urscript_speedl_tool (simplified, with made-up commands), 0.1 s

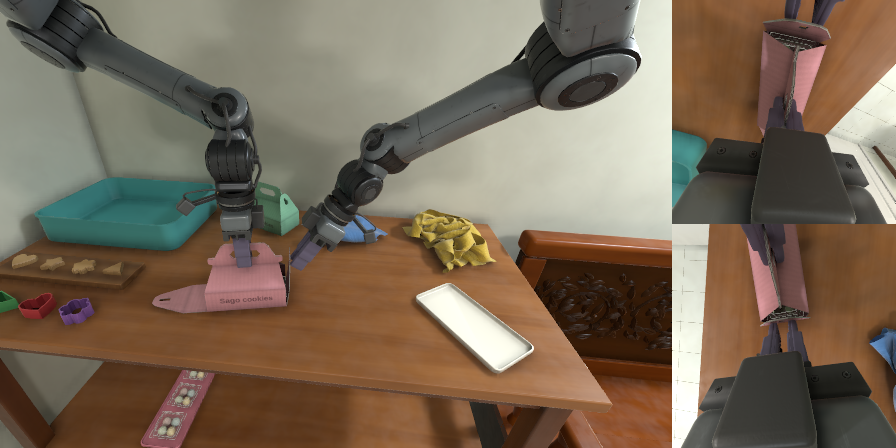R -65 387 541, -57 82 -9, -15 0 99, 14. L -173 378 525, 1 100 0, 15 0 -99, 6. Base. Camera 474, 2 48 88, 100 -4 0

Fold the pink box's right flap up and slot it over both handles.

right: speedl(in_tool([0.026, -0.002, 0.018, 0.00, 0.00, 0.00]), a=5)
right: rq_move(218)
left: speedl(in_tool([-0.001, -0.003, 0.014, 0.00, 0.00, 0.00]), a=5)
left: rq_move(245)
set_base([0.000, 0.000, 0.00])
